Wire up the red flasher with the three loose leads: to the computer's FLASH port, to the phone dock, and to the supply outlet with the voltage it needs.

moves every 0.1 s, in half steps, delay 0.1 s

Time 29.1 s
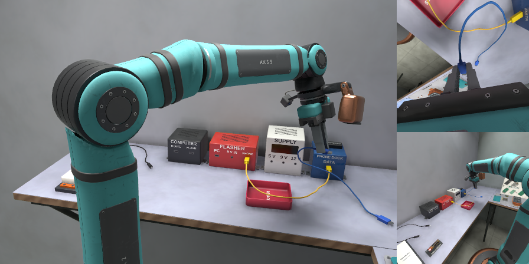C521 R577589459527595484550500587016

R456486513500404498500
R452490514500404500500
R449492520500404500500
R440496524500402500500
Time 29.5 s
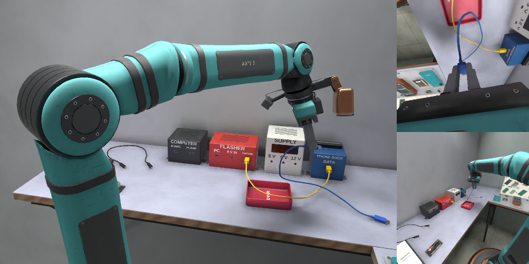C521 R570588461532595500499501600016

R432498530502402498500
R420506540502402500500
R408514550502404500500
R395526559502412500500
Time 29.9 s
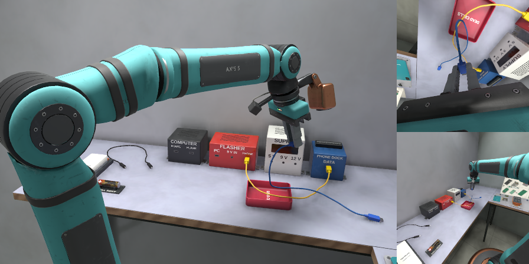C521 R558589467527595516448501585016

R387532568502422500500
R382540575502436500500
R381544579502446500500
R380546581502452500500
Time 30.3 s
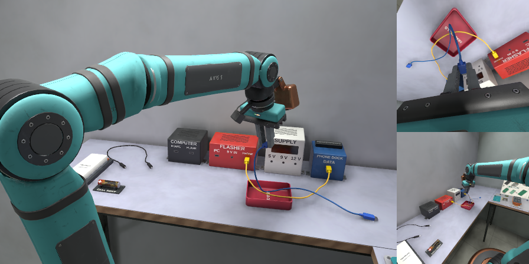C521 R540594478520595526419501559016

R383550579502456502500
R386554582502458502500
R392560585500460502500
R405568590502464502500
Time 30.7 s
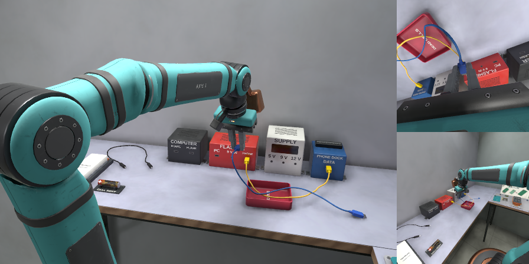C521 R522603491513594530408501538016

R419576591502470502500
R440582589502478502500
R457582585502486500500
R475568568502492500500
